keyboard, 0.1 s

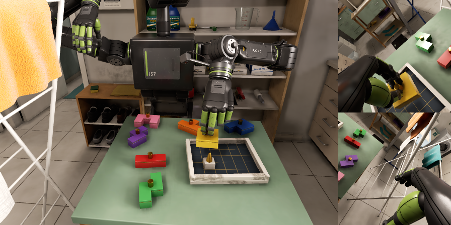R -279 165 838, 0 100 0, -10 0 -100, 96, tips 15 -12 123, 21 106 124, 4 106 125, -13 107 122, -28 104 102. L 102 330 520, -2 100 0, 23 0 97, 6, tips 15 -34 124, 24 -56 125, 6 -55 125, -10 -42 58, -22 -41 53. Base. Camera 446, -1 47 88, 100 2 0

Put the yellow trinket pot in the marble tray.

L> d22 f1 w8 q2 x6
